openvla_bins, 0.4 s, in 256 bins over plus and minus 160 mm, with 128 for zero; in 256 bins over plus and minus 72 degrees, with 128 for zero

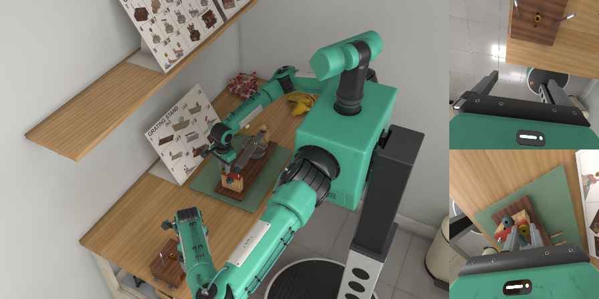R 1 85 1857, 6 72 70, -69 -48 55, 25. L -98 367 1475, 6 72 69, 50 -62 60, 110. Base. Camera 1483, -6 -72 -69

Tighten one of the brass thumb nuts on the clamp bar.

129 128 129 133 188 186 45 128 128 128 128 128 128 255 128 128 128
